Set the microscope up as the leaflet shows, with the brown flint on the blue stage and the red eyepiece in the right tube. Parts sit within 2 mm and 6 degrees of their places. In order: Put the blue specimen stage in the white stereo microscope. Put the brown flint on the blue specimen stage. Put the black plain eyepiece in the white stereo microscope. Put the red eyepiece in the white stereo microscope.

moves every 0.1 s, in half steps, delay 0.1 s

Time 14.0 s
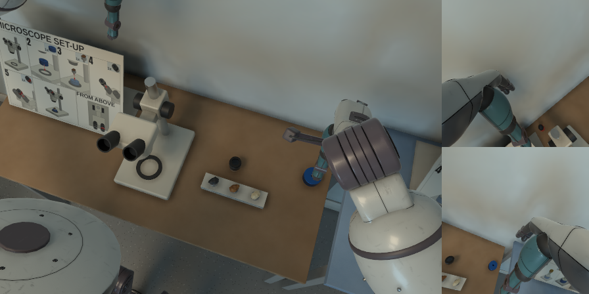C567 R559674323500600500549500587119t521486652i530630654m506630655e593674210 L454652395500600500451500413119t521514652i530370654m506370654e338648379

hold
B497502500
B490509500
B480517500
B471524500
B465529500
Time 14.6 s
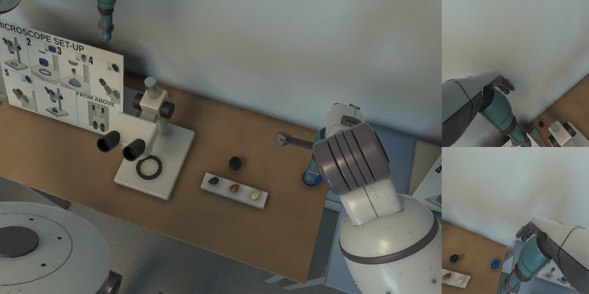C567 R551675320499600500549501587119t521486652i530630654m506630655e584674207 L446653392499600500452500413119t521514652i530370654m506370654e329648375

B463531500
B465529500
B471524500
B479518500
B489510500
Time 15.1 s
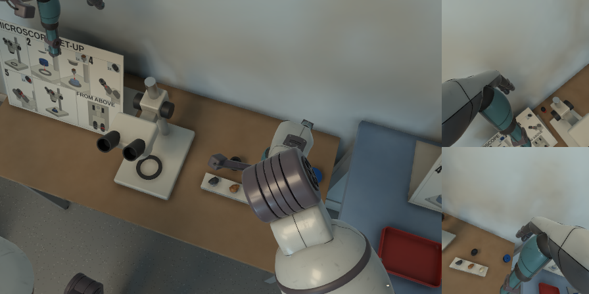C567 R530674312500600500549500587119t521486652i530630654m506630655e565674200 L425652383500600500452500413119t521514652i530370654m506370654e310648368

hold
hold
hold
hold
hold
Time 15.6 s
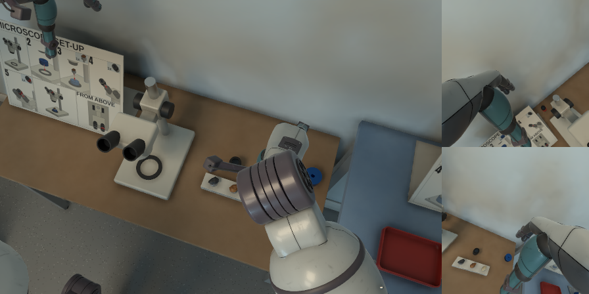C567 R529675312500600500549500587119t521486652i530630654m506630655e562674199 L424652383500600500451500413119t521514652i530370654m506370654e307648367

hold
hold
hold
hold
Ri499500500m500492500
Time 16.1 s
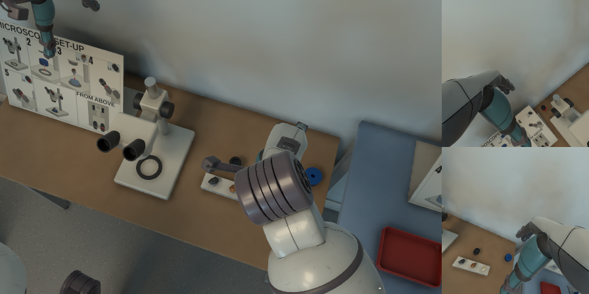C567 R528674311500600500549500587119t521486652i530630654m506630655e562674199 L424652383500600500452500413119t521514652i530370654m506370654e307648367

Ri496500500m500468494
Ri493500499m501439471
Ri493500499m502437446
Rm502462453
hold
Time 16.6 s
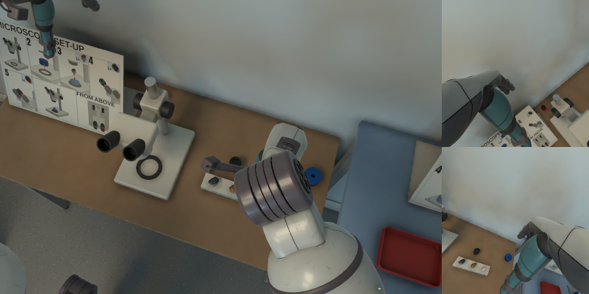C567 R528674311500600500549500587086t521486652i522629653m508557605e562674199 L423652383500600500452500413119t521514652i530370654m506370654e307648367

Rm501497491
Rm501499493
hold
R503504501499500498500t500502501i500491502m500500497
R509518507498500494500t500506501i500487502
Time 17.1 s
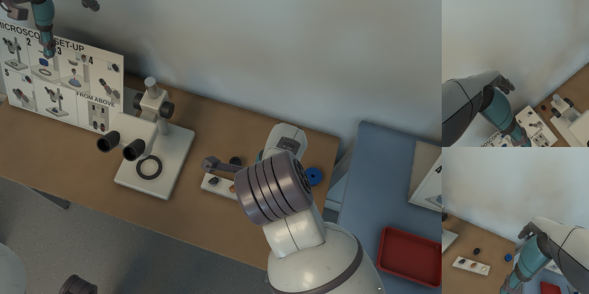C567 R528674311500600500549500587085t521486652i522629653m509554593e562674199 L423652383500600500452500413119t521514652i530370654m506370654e307648367

R516536513494500491500t500509501i500486501
R525556520492500486500t500511501i500489500
R534570525491500482500t500511501i500490500
R539582527487500479500i500494500
R543588530486500477500t500504498i500494500
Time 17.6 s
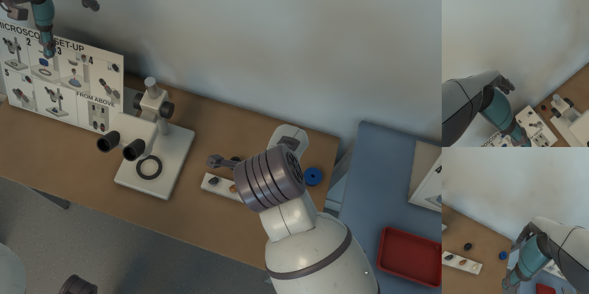C567 R535687316512599493549500587060t522501654i522608654m508554593e562677201 L423652383500600500452500413119t521514652i530370654m506370654e307648367

R543590532488500477500t500506499e502522521
R543590530488500477500t500509500e501518519
R543590530488500477500t500505500
R543590530488500475500t500501500i500499500
R543592532488500475500t500504500i500494500m500500499
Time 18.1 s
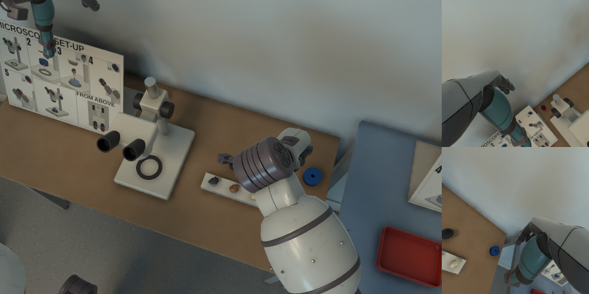C567 R548711323531593481550501587049t522510653i522604654m508554593e563683207 L423652383500600500452500413119t521514652i530370654m506370654e307648367

R543592532488500477500t500502500i499500500m500500499
R543592532488498477500t500502500i500502500m500499500
R543592530488498475500i500503500m500500501
R543592530488500475500
R543592532488500477500
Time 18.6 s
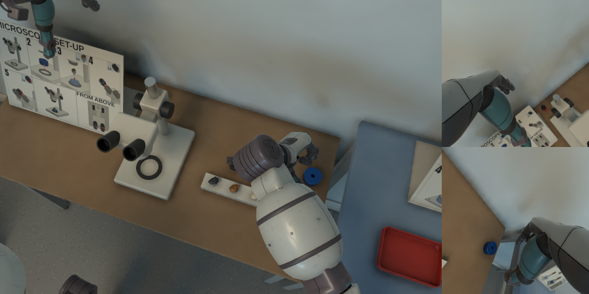C567 R562738332552579469550501586047t522512653i521604654m508554593e562694219 L423652383500600500452500413119t521514652i530370654m506370654e307648367

R545590531488500477500e493528542
R542586528490498476500e492526540
R531568524492498481500
R521548515495498487500
R513528510497498493500
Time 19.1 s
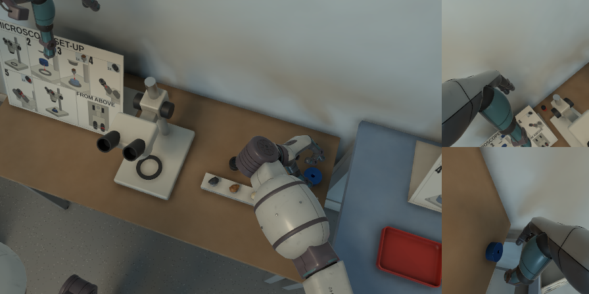C567 R572756338564567462550501586047t522512653i521604654m508554593e560700228 L423652383500600500452500413119t521514652i530370654m506370654e307648367

R509516505498500494500
hold
hold
R500500500
hold
R500504500
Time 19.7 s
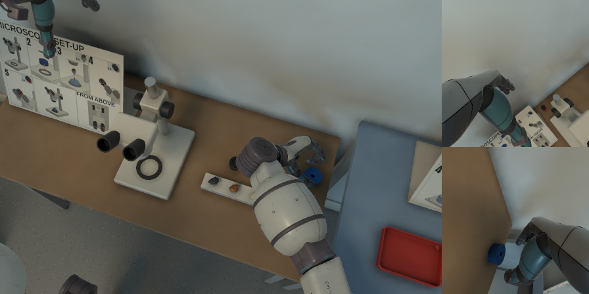C567 R573759339566564461550500586047t522512653i521604654m508554593e559702231 L423652383500600500452500413119t521514652i530370654m506370654e307648367

R497514499
R497526499
R497536499
R500538500t500503500i500497500
R500532500t500502500i500499500
